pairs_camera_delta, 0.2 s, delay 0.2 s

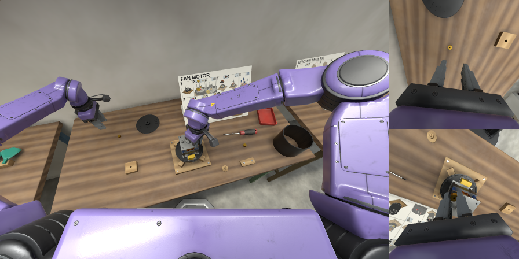R 10 60 607, 0 54 84, -64 64 -42, 17. L -450 -30 663, 0 53 85, 25 82 -52, 38. Base. Head 0 57. Camera 714, 0 -54 -84

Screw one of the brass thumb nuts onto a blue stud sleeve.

R: position x=+0 y=+2 z=+3 rotation rx=+0.0 ry=+1.1 rz=+1.7 grip=-17 | L: position x=+0 y=+0 z=+0 rotation rx=+0.1 ry=-0.1 rz=+0.0 | base forward=+0 left=+0 turn_left=+0.0 | head pan=+0.0 tilt=-0.1
